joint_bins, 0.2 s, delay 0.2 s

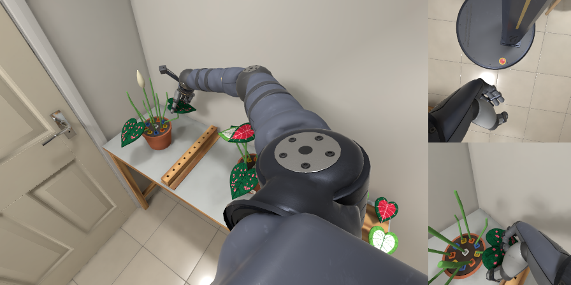R joints 67 56 -89 46 76 -35 77, 655 -584 1047, 33 33 -88, 41 -89 -19, 59, tips 13 -1 124, 20 35 72, 4 111 126, -13 110 121, -19 34 62. L joints -7 9 -94 11 37 -13 15, -96 308 594, -61 52 -59, -40 44 80, 21, tips 15 -29 124, 21 -64 125, 4 -65 125, -12 -65 122, -28 -67 109. Torso joints 927. Base. Head -56 49. Camera 94 -65 1636, 37 -55 -75, -83 -56 0

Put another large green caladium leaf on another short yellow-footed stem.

126 126 129 125 129 130 126 118 128 128 128 128 128 128 128 128 128 128 128 128 128 128 128 128 128 128 128 128 128 128 56 128 128 128 128 128 128 128 128 128 128 128 128 128 128 128 128 128 128 128 128 128
